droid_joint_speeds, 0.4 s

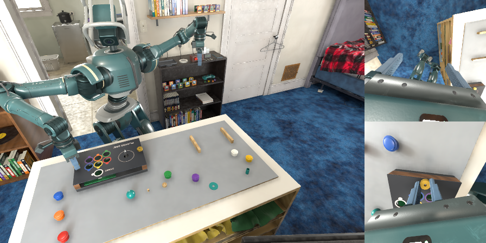R joints 73 120 -86 128 -90 76 116, 212 -483 937, 0 0 -100, -95 30 0, 23. L joints 128 69 -97 106 112 -113 71, 370 347 1172, 0 0 -100, 50 -86 0, 110. Torso joints 400. Base. Camera 923 -722 1573, -44 68 -58, 85 53 -2

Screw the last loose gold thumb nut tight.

[-0.01, 0.00, 0.01, 0.00, 0.00, 0.00, 0.11, 1.00, 0.00, 0.00, 0.00, 0.00, 0.00, 0.00, 0.00, 0.00, 0.000, 0.000, 0.000, 0.000]
